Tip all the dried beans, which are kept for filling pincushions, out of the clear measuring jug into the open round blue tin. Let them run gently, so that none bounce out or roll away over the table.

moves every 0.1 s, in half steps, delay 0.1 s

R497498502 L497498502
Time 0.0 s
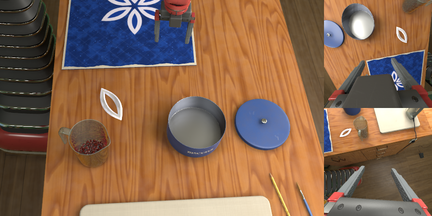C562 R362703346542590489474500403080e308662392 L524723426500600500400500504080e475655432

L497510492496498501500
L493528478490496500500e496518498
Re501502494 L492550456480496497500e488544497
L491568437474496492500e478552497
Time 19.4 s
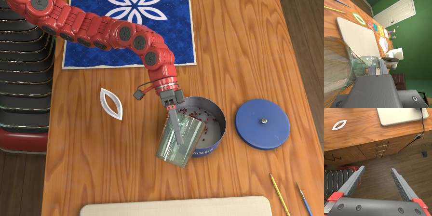C562 R362728346542590489474500403080e308687391 L528734346525537410482411458010e473725435

L404524494528540484500
L402526498527540483500
L400526502524540482500
L399528508523540480500
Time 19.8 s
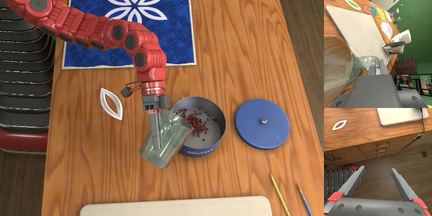C562 R362728346542590489474500403080e308687391 L513738344510550414463422450010e471724433

L398528511520542480500
L398526511519542478500
L399528515519544478500
L399526518516542478500
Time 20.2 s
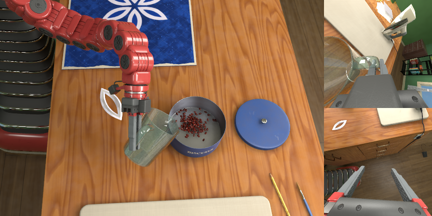C562 R362728346542590489474500403080e308687391 L496744346498560420443434451010e468726433

L400528522516544478500
L402530526515542476500
L403528527514544475500
L405528530511542474500
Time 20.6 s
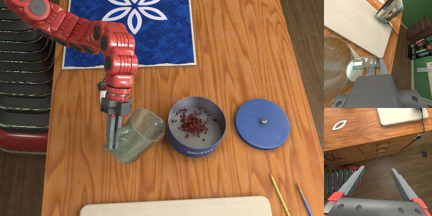C562 R362728346542590489474500403080e308687391 L480749349489569428425447461010e464728433

L407528532508544474500e475518506
L409532535508542474500e476516518
L413528534504542472500e480508527
L416530535504542472500e481504532
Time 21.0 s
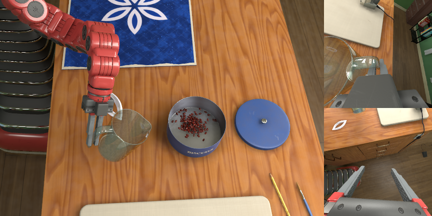C562 R362728346542590489474500403080e308687391 L465755354485575435410462478010e460732434

L419532538504542472500e480502537
L423534537501542472500e481498539
L429538538500540470500e481496544
L433548537499538468500
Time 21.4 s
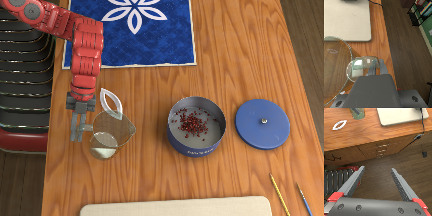C562 R362728346542590489474500403080e309687391 L452761360483579441402479500010e457732441

L438550534496536468500
L443562535496534471500
L451564529495532474500
L462566523497524482500
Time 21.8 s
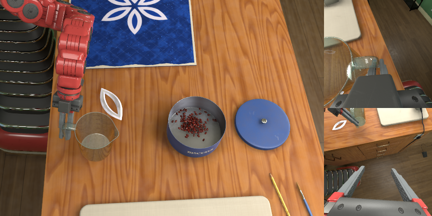C562 R362728346542590489474500403080e309687391 L442771365486580442402498521010e452735449

L476558515498516491500
L489546508
L495532506
L499516506
